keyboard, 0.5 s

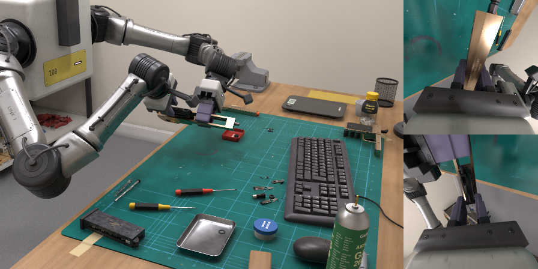R -70 414 1179, 23 71 67, -23 71 -67, 20. L 28 450 1179, -24 70 -67, -24 -71 -66, 22. Base. Camera 554, 2 38 92, 100 -5 0

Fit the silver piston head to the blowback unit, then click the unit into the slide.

R> d1 w1 x11 L> x13
